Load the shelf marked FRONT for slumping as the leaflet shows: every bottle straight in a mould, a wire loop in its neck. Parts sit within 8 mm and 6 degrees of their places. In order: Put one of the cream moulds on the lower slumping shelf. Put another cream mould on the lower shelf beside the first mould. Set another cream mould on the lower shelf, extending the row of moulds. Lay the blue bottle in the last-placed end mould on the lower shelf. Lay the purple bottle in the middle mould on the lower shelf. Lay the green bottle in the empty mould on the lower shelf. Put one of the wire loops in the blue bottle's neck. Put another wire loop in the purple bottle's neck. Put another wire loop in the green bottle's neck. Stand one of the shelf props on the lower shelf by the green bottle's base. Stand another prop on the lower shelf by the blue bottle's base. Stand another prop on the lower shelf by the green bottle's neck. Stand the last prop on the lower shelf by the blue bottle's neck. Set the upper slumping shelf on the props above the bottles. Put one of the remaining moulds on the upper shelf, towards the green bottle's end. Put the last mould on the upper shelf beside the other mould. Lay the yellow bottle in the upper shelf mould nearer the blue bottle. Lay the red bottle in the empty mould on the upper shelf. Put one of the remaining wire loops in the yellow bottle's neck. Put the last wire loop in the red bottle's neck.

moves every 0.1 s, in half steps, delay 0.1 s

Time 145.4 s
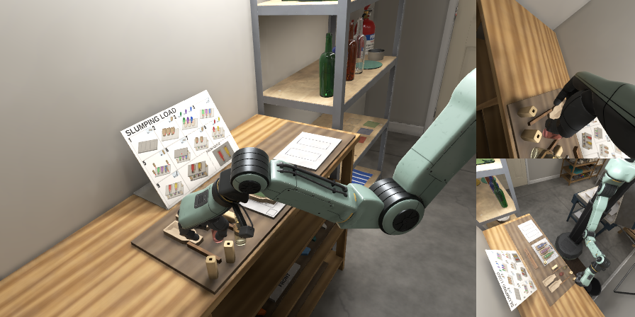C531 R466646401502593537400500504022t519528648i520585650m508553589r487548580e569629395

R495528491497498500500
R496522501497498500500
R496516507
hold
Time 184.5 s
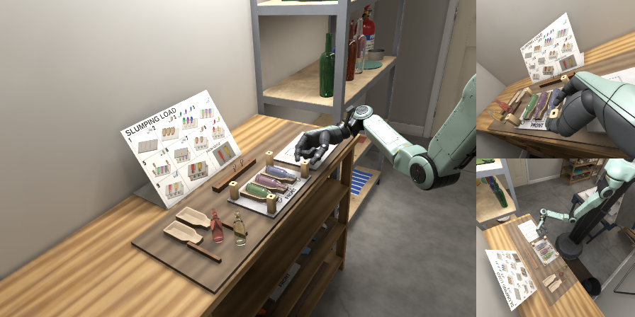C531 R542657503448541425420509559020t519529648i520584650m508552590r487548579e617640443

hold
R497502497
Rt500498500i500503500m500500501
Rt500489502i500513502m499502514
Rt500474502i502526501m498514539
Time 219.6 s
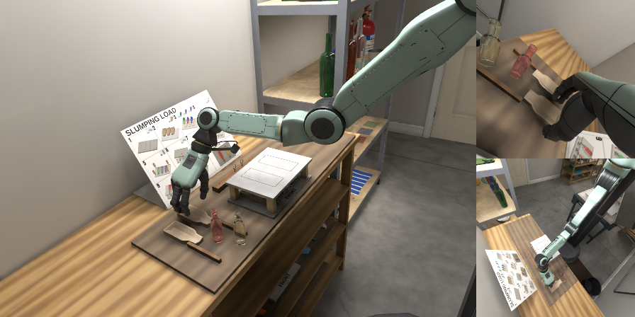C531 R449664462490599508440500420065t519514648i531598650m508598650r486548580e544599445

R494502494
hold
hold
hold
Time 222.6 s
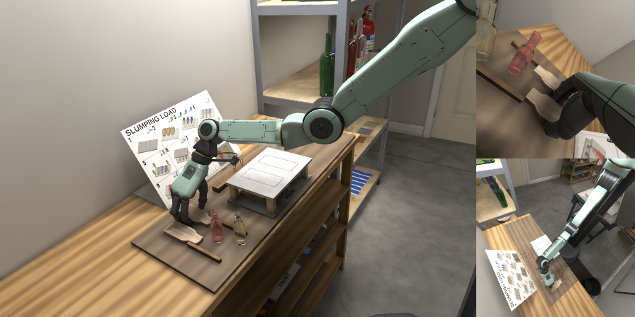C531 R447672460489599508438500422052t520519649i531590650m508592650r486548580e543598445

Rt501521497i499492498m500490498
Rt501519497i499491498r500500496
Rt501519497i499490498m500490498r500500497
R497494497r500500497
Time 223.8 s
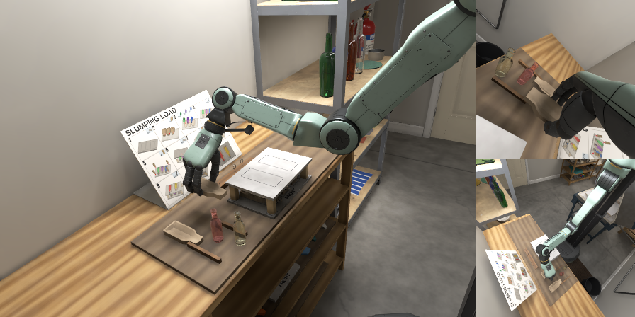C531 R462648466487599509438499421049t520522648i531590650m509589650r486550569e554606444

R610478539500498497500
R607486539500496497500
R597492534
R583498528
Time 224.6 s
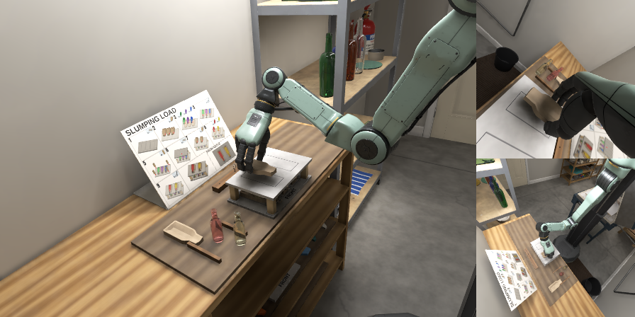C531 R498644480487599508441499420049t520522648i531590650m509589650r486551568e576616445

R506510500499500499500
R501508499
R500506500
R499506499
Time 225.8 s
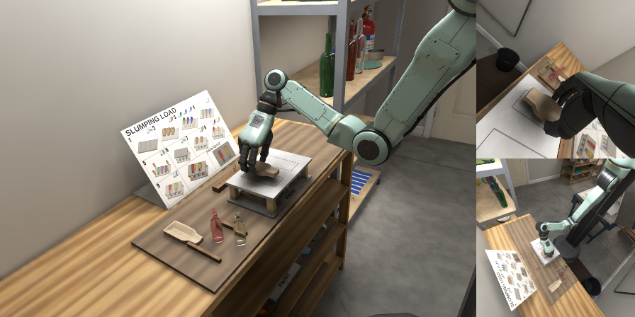C531 R500645481488599508441499420049t520522648i531590650m509589650r486551568e577617445

R501526496506494500500
R500526494504496499500
R499520496
R500514497
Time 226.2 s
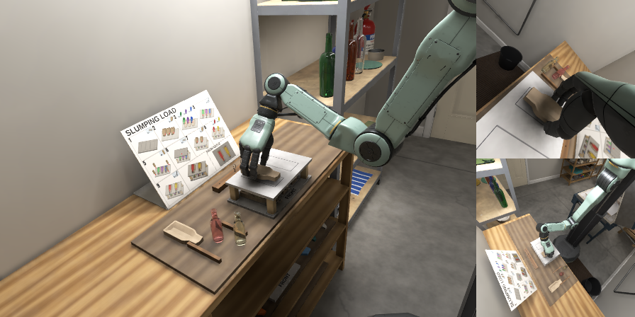C531 R500649481488599510443501418049t520522648i531590650m509589650r486551568e578617443

R499510499
R499506499t500519496i500491499m499490497r500501500
hold
hold
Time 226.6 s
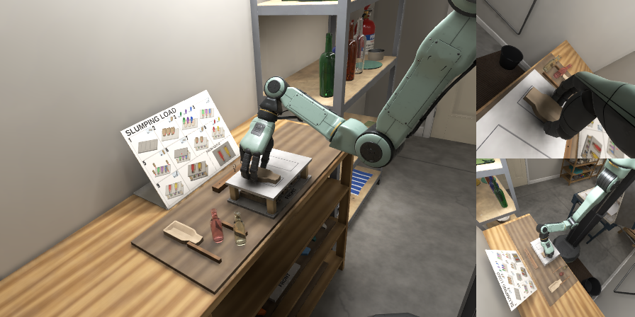C531 R500651481488599510443501418049t520522648i531590650m508589650r486551568e578618443

hold
R497502497t500510499i500495500m500495499
Rt501500500i500501500m500499500
Rt500499500m500501500
R499502499
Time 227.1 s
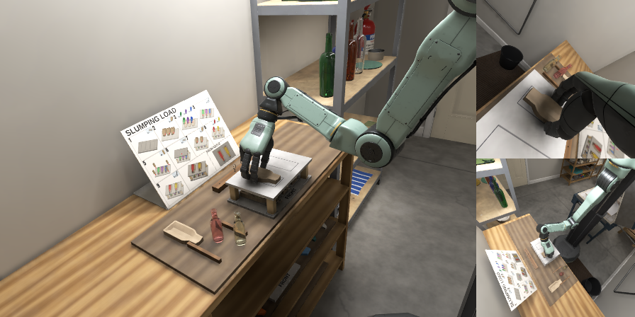C531 R500651481488599510443501418050t519521649i531590650m508590650r486552568e578618443

Rt499500500i500501500m500501500
Ri500501500m500501500
Rt500496500i500505500m500505500
Rt500494500i500506500m500507500r500498505
Rt500495500r500499506
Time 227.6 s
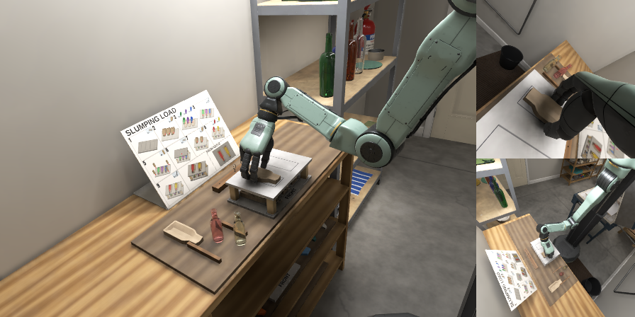C531 R500651481488599510443501418055t519519649i531593650m508592650r486552568e578618443

Rt500498500r500499506
Rr500499506
Ri499500500r500498505
Rr500498505
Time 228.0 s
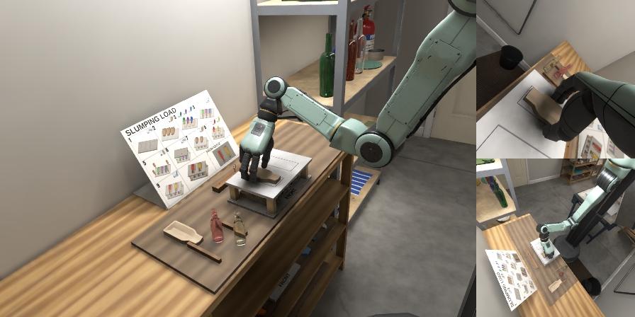C531 R500651481488599510443501418064t519514649i531597650m508598650r486550575e578618443

hold
hold
R499484499t500497500i500504500m500503500
R493466496t500496500m500504500
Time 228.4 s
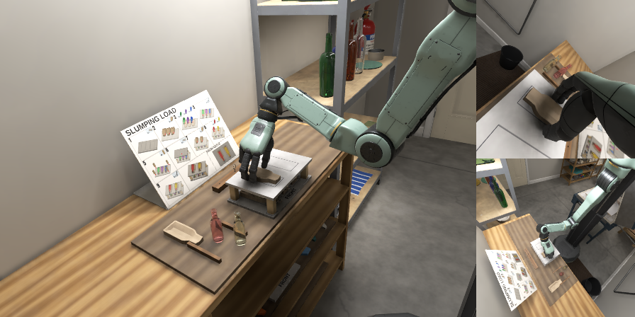C531 R500651481488599510443501418064t519514649i530597650m508598650r486548580e578618443

R468468478
R439480456
R413498442
R401510434
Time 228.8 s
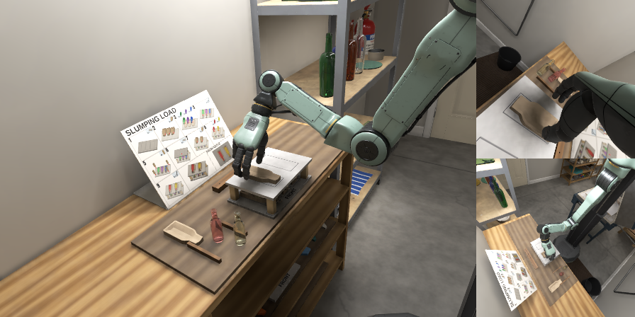C531 R494645476488599510443501418071t519511649i530601650m508602650r486548580e574616443

R398518432497502500500
R398520432
R399524433499502501500
R399526433
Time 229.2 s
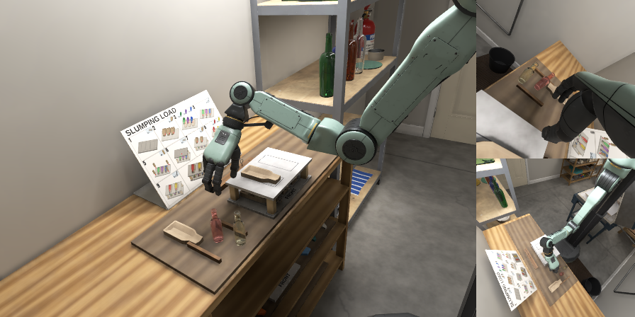C531 R472647461489599509442501418072t519511649i530601650m508602650r486548580e562612440

R401528434499502501500
R405530436
R422530448
R440528461500502503500
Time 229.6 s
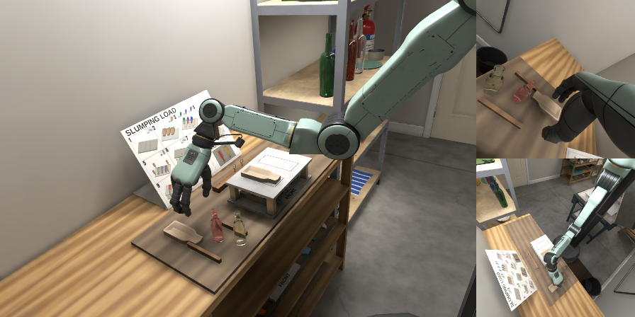C531 R451653446490599509442501419072t519511649i530601650m508602650r486548580e549605437

R459524475
R476520487
R487516496
R493514496
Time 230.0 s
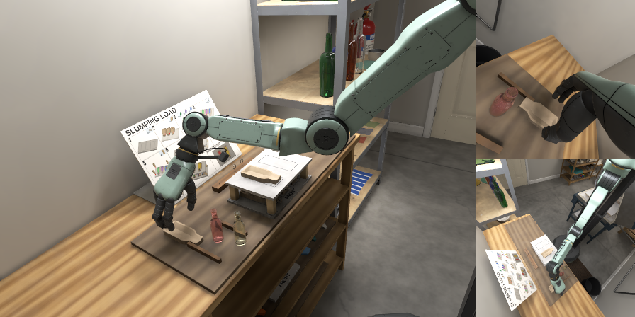C531 R442658439490599509441501419072t519511649i530601650m508602650r486548580e542600435

hold
hold
hold
hold
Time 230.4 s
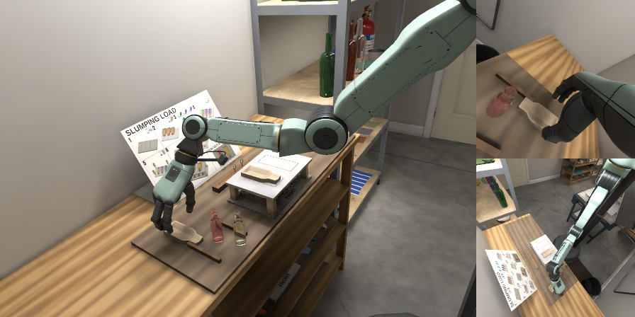C531 R441659439489599509441500419072t519511649i530601650m508602650r486548580e542600435

hold
R497506500
hold
hold
R497504500
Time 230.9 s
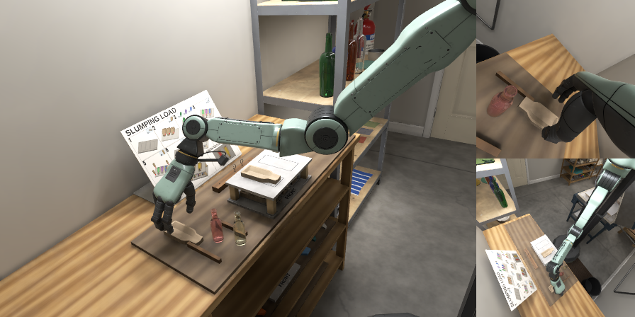C531 R441659439489599508441500419072t519511649i530601650m508602650r486548580e542600435

hold
hold
R497518500t501503500i500499500m500498500
R497536500m500499500
R497546500t501509500i500496500m500496500r500500498
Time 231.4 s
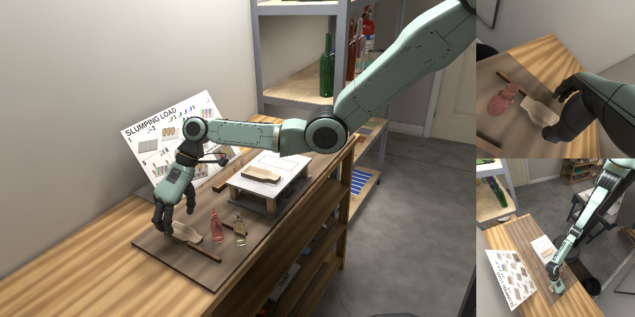C531 R441662439489599509441500419070t519512649i530601650m508601650r486548580e542600435

R497546500t500502500i500498500m500498500r501500500
R497538500t500506500i500497500m500496500r500500499
R497526500t500497500i501500500m500499500r500500501
R497518500
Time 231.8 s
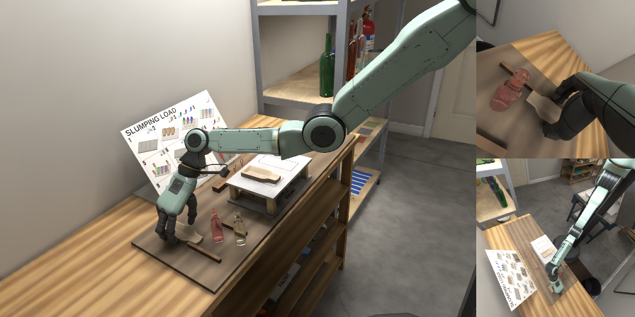C531 R441670439489599508441500419061t520517649i530598650m508598650r487548579e540599435

R497512500m500501500
hold
R499506499i499500500
hold
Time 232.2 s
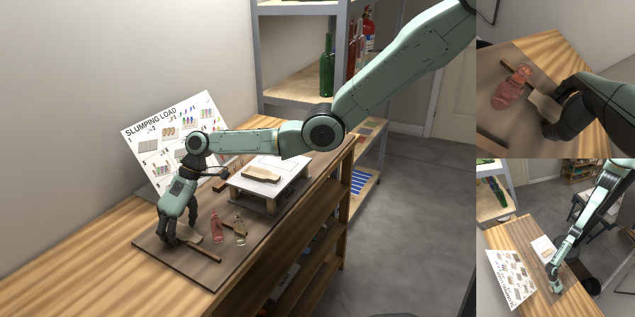C531 R441671439489599508441500419065t520514649i531598650m508598650r487548580e540598435

hold
Rt500502500i500498500m500498500
Rt500505500i500495500m500495500
Rt500505500m500495500
Rt500505500i500495500m500495500
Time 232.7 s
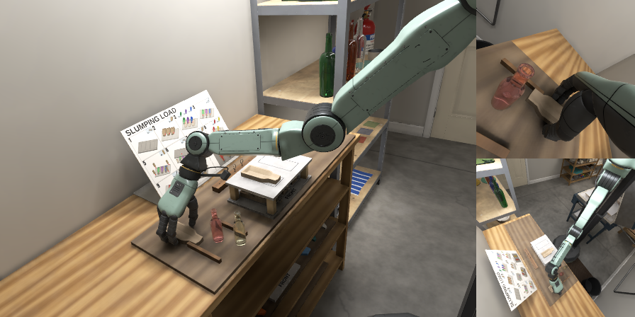C531 R441672439489599509441500419062t520515649i530596650m508596650r487548580e540598435

Rt500504500i500495500m500495500
Rt500504500i500495500m500495500
Rt499504500i500495500m500501500
Ri500498499m500498499
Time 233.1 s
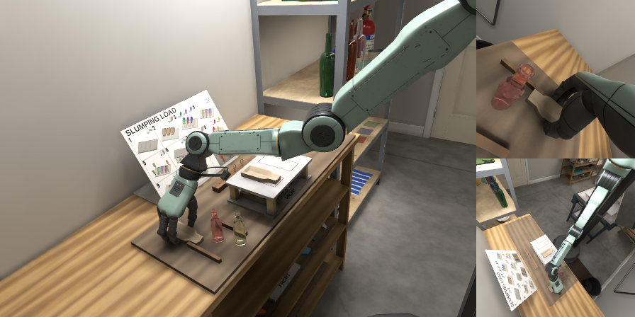C531 R441672439489599508441500419052t520520649i530591650m508591650r487548580e540598435

Rt500511498i500496499m500495498r500500497
Rt502518497i499492499m500491498r500500496
Rt502519497i499491499m500491498
Rt502519497i499489499m499489498r500500496
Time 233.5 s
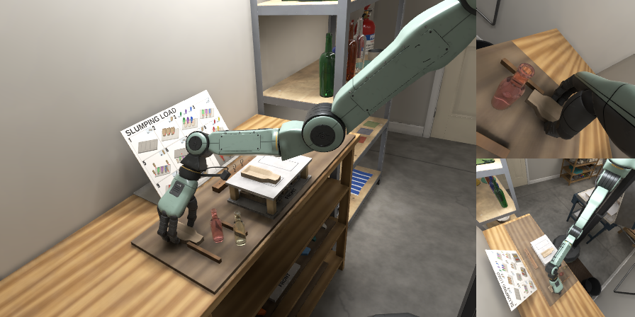C531 R441672439489599508441500419049t519522648i531590650m508591650r487548577e540598435

R496500499i499489498
R496486499r500500497
R496468499r500501497
R497446500
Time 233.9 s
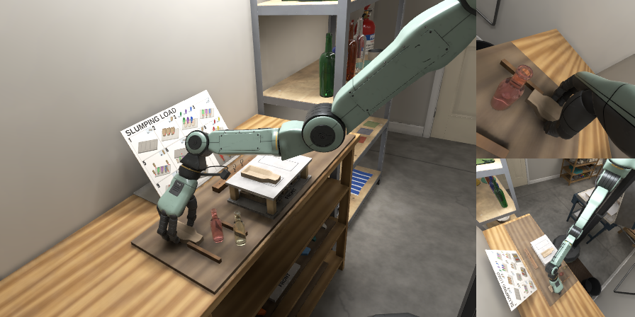C531 R441670439489599508441500419048t520522649i530589650m508589650r487548573e541599435

R499428499r500501497
R499418499
R497418497499500499500r500501497
R496428499
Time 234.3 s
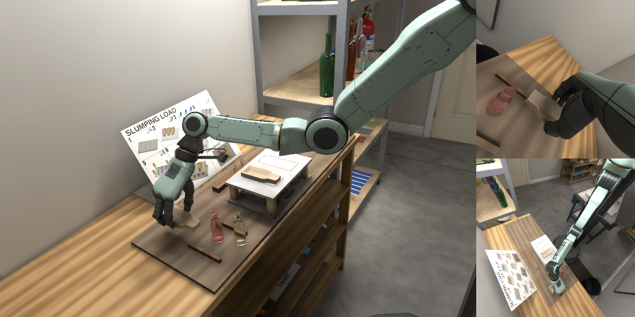C531 R441655439488599509441500419048t520522649i530589650m508589650r487550570e542600435

R497442500
R499460499t501520496r500502499
R497474497
R496486499
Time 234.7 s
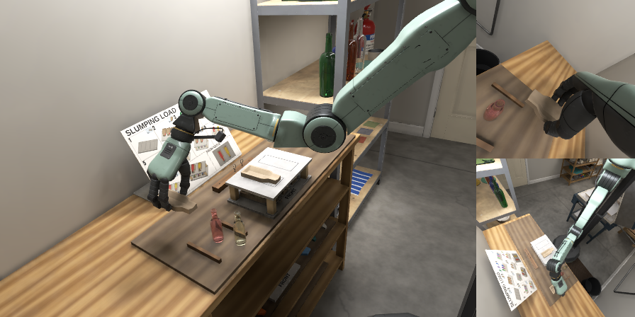C531 R441641439489599508441500419048t520522649i530589650m508589650r487551568e541599435

R497492500
hold
hold
hold
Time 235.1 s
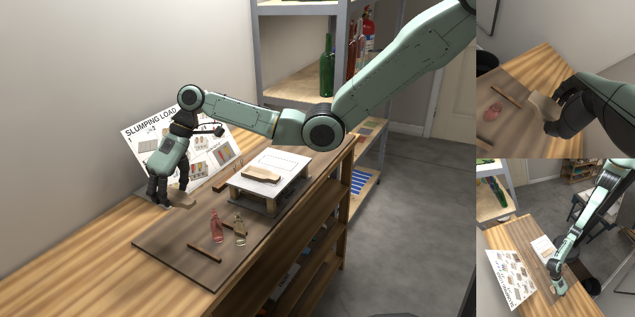C531 R441638439489599508441500419048t520522649i530589650m508589650r487552567e540598435

B496500500
R497502497 B485500500
B471500500
B461500500
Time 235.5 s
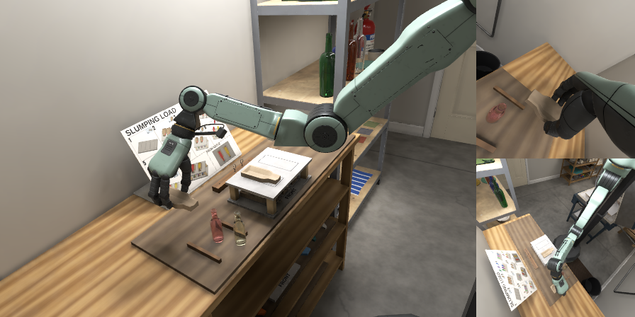C531 R444639438489599508441500419048t520522649i530589650m508589650r487552567e542598434

B458500499
B463500499
B474500500
B488500500
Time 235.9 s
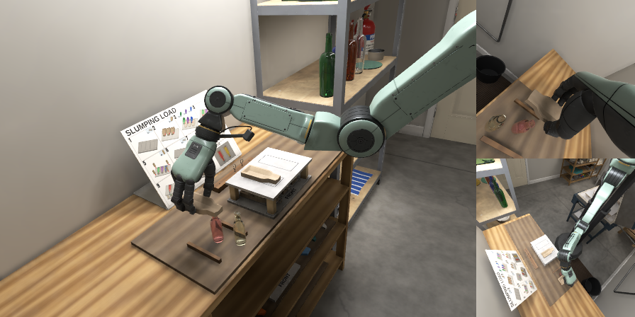C531 R461637427488599508441500419048t520522649i530589650m508589650r487552567e557598426

hold
hold
hold
hold
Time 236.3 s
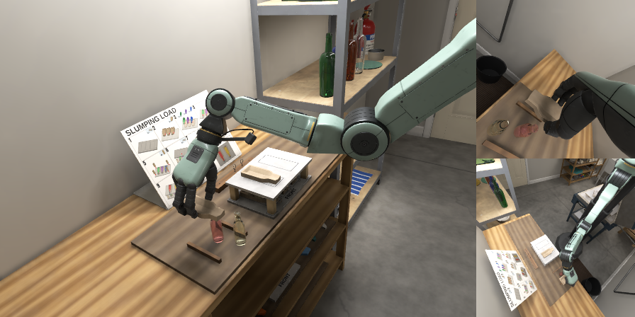C531 R461638426489599509441501419048t520522649i530589650m508589650r487552567e560597426

hold
hold
hold
hold
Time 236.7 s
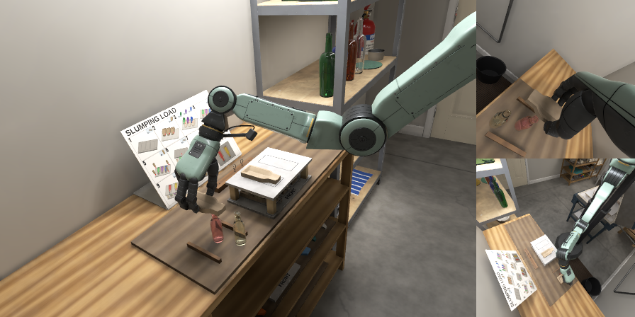C531 R461638431489599507441499419048t520522649i530589650m508589650r487552567e560598426

hold
R510500499
R525504532
R541506563
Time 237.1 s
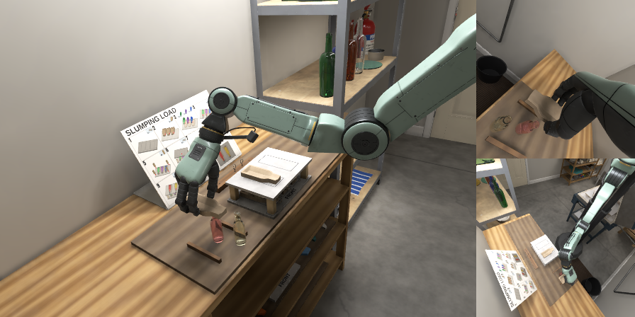C531 R463638428489599509441500419048t520522649i530589650m508589650r487552567e561599424

R554506585
R563508597
R569508603
R573510602
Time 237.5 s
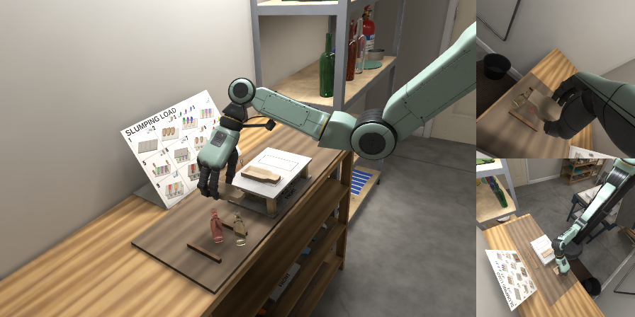C531 R476638446488599508441500419048t520522649i530589650m508589650r487552567e568602432

R573508596501500499500
R575506589
R573504582503498497500
R574504574
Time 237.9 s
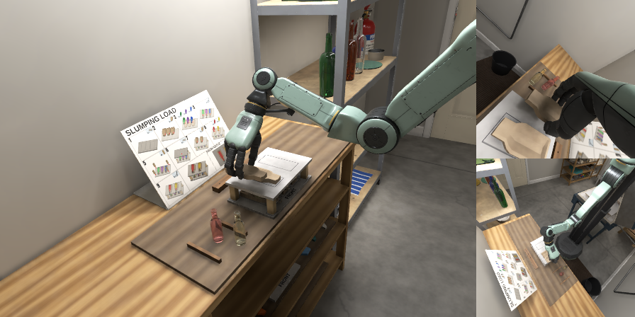C531 R493640471488599507441499419048t520522649i530589650m508589650r487552567e577606439

R572506572
R565510573
R559514576
R550516566501500499500
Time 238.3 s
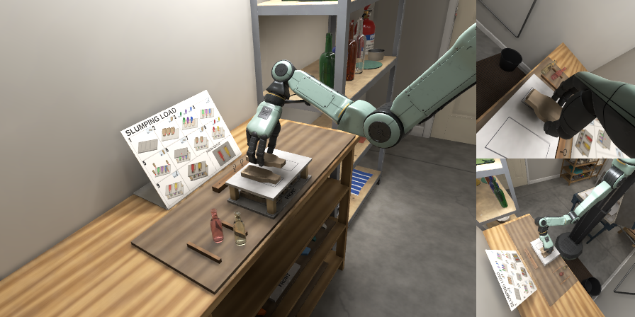C531 R508641488488599509441500419048t520522649i530589650m508589650r487552567e584606447

R534516547
R518512524
R508510506
R500508497
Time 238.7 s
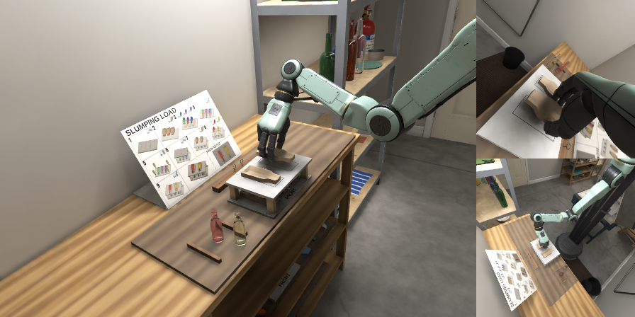C531 R515644498488599508441500419048t520522649i530589650m508589650r487552567e587605452

R499506499
R500504503501500499500
R501504504
R500504500
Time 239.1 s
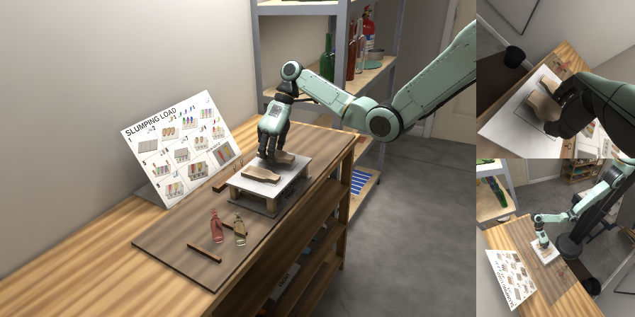C531 R516645498489599510442501419048t520522649i530589650m508589650r487552567e587605452

hold
hold
hold
hold
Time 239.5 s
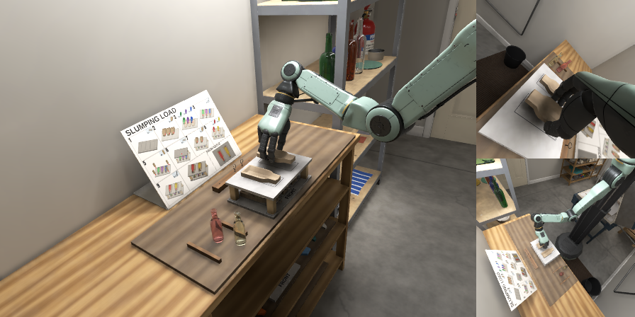C531 R516646498489599509441501419048t520522649i530589650m508589650r487552567e587605452

hold
R501500501
R501500501
hold
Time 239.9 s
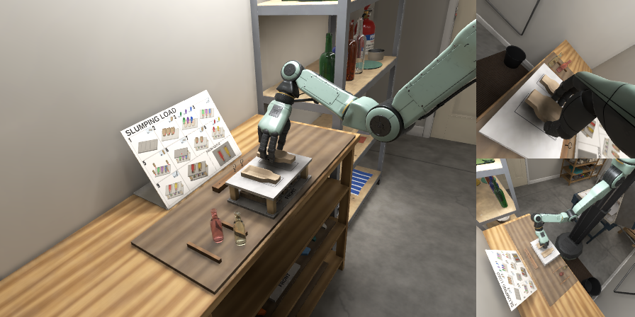C531 R516645498489599509442501419048t520522649i530589650m508589650r487552567e587605452

hold
R497512500
R499524504
R500526506
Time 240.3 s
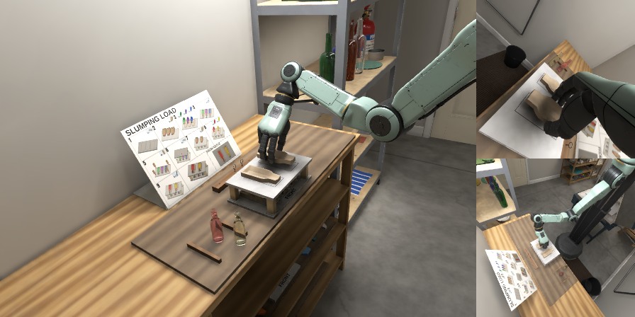C531 R516647499489599509442501419048t520522649i530589650m508589650r487552567e587605452

R500520503
R500514500
R500510497
R499506496
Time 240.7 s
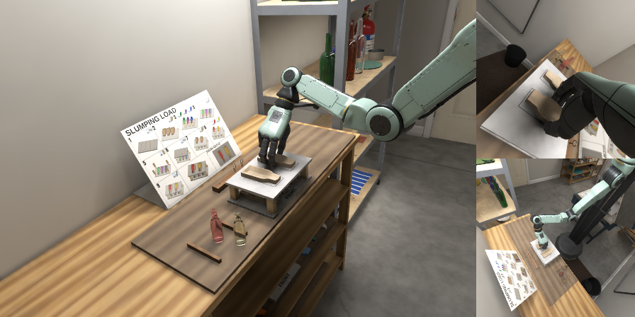C531 R516651500489599509442501419048t520522649i530589650m508589650r487552567e588605453

hold
hold
hold
Rt500510498i500495499m500495499
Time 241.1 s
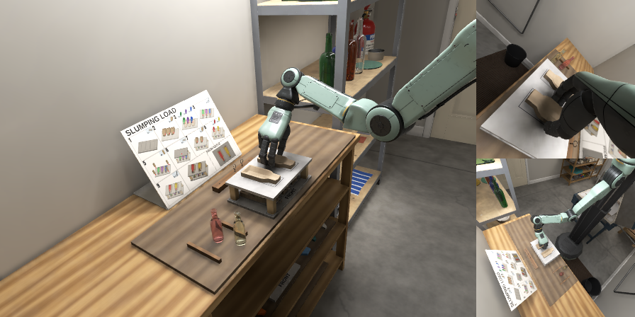C531 R516651500489599509442501419048t520522649i530589650m508589650r487552567e588605452

Rt500501500i500499500m500499500
Rt500499500i500501500m500501500
hold
Rt501500500i500501500m500501500
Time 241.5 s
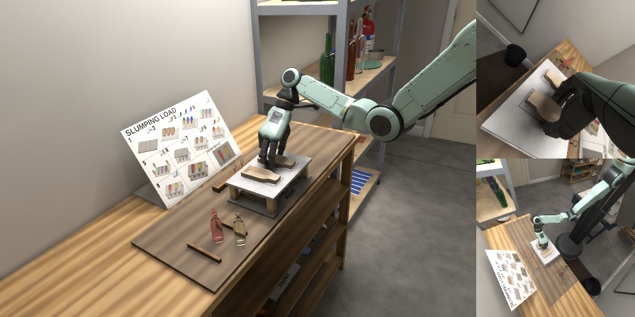C531 R516651500489599509442501419052t520519649i531590650m508590650r487552567e588605452

Rt500499500i500501500m500501500
Rt500496500i500505500m500506500r500500501
Rt500493500i500507500m500507500r500498505
Rt500496500r500498506
Rr500499506
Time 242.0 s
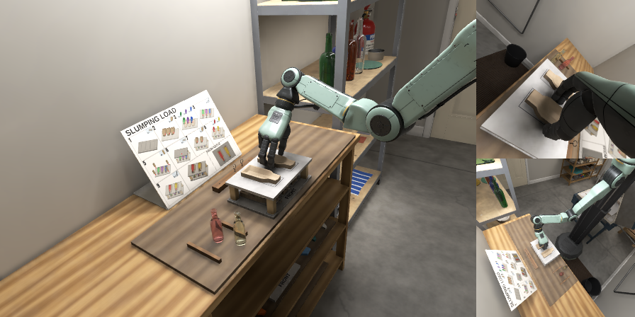C531 R516651500489599509442501419063t520515649i531596650m508597650r487551570e588605452

Rr500499506
Rr500499506
Rr500498505
hold
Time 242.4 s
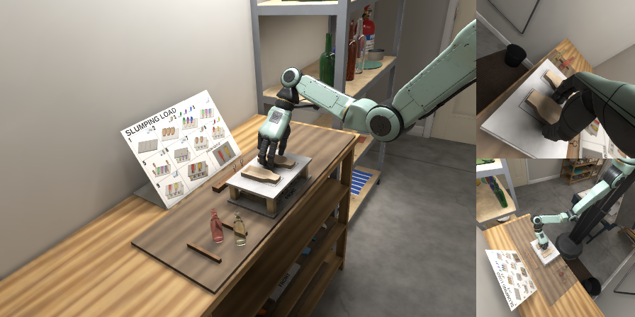C531 R516651500489599509442501419065t520514649i531598650m508598650r487549578e588605452

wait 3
R499502496
hold
hold
R497502497
hold
R497500497
R499486499
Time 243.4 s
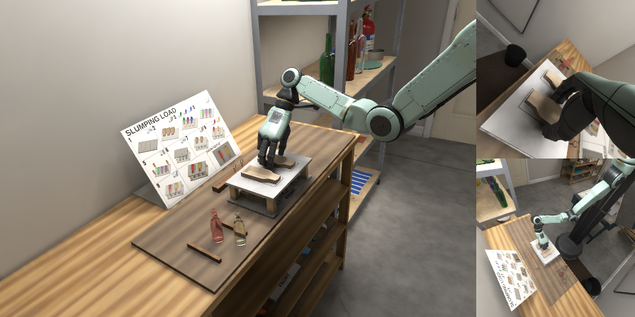C531 R516651499489599509441501419065t520514649i531598650m508598650r487548579e588605452

R500474497
R500472497
R499478499
R497484497
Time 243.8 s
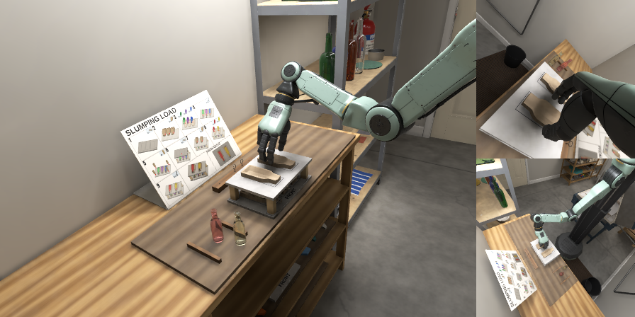C531 R516646499489599510441501419065t520514649i531598650m508598650r487548579e587605453

R497492497
hold
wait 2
Ri500501500m500499499
Rt500494501i498508501m499487495
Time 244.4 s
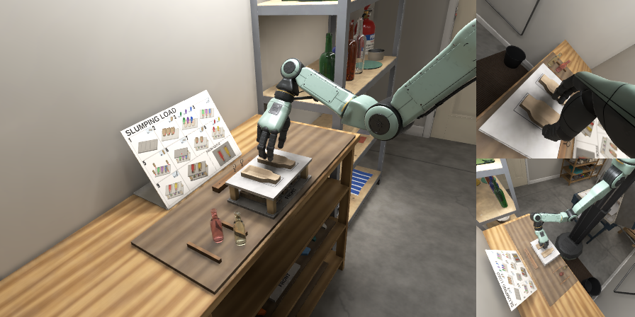C531 R516644499489599509441501419065t520514649i531598650m508598650r487548579e587604453

Rt500484501i494515501m499465475
Rt500478500i491523499m500458453
Rt500480498i493515499m501470449
Ri495511497m501488470
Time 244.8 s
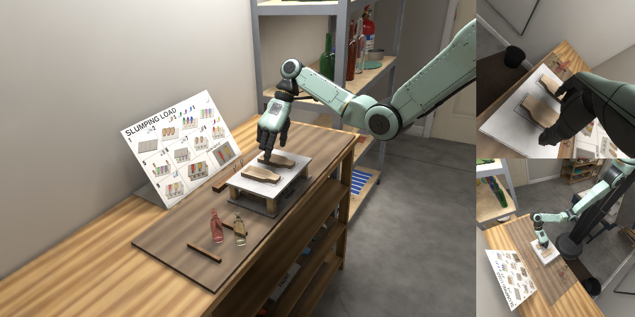C531 R516644499489599509441501419073t520495649i523619651m507557614r487548579e587604453

Rm501497489
Rm500500494
Rt500499500m500501495
hold
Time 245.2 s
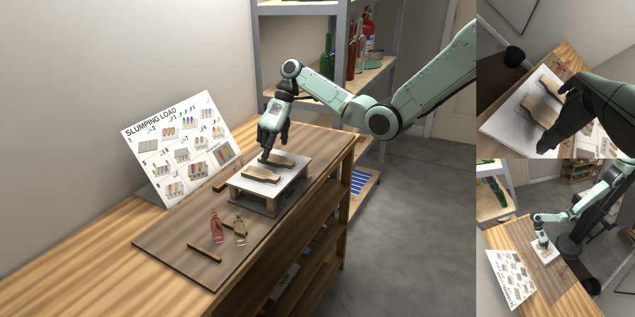C531 R516644499489599509442501419082t520488648i520625648m508552591r487548579e587604453

hold
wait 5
Rt500502501i499497501
R495500489497508497500t500505501i499490502
R492500477494520494500t500508501i500487502
